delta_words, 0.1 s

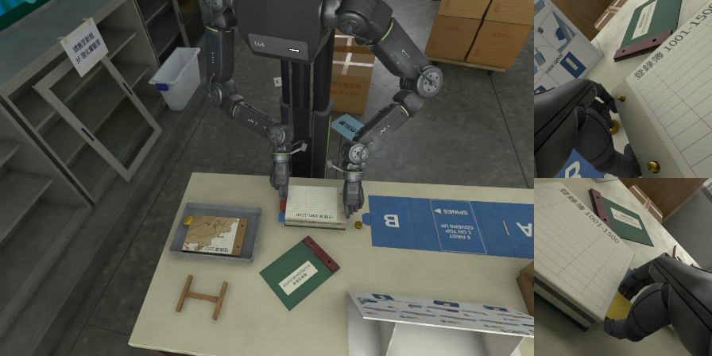R -11 892 691, 1 100 -1, -13 -1 -99, 31, tips 12 16 105, 18 60 105, 5 60 105, -9 36 47, -18 35 43. L 193 905 606, 2 100 -2, 12 1 99, 29, tips 12 -11 91, 13 -67 92, 5 -36 62, -8 -33 56, -18 -33 50. Base. Camera 1720, -6 76 64, 100 8 0

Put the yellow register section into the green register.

R right 5 down 11 tipaway 0 close 15t506521495i501492498m500493498r500500500l501499501 L left 4 down 11 away 1 tipaway 0 open 1t508503499i501502500m500500500r500500500l500500500 B500500500
